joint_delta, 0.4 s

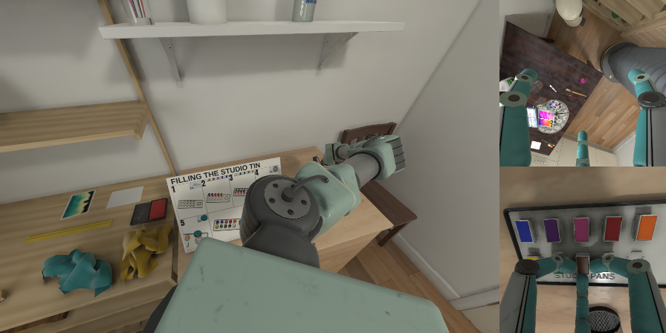R joints 98 133 -135 63 -84 58 -87, -122 -731 15, 10 -3 -99, -99 9 -10, 17, tips 0 -19 133, 17 9 133, -11 6 133. L joints -11 141 10 101 -68 92 -103, 397 389 466, 0 0 -100, 0 -100 0, 142, tips 0 82 147, 71 -41 147, -71 -41 147. Torso joints 441. Base. Head -74 42. Camera 44 -82 683, 20 -71 -67, -96 -27 0

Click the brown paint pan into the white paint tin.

R525496481479500498491484t500505498i493496497m504499496 L500501501501501500501500 B500500500
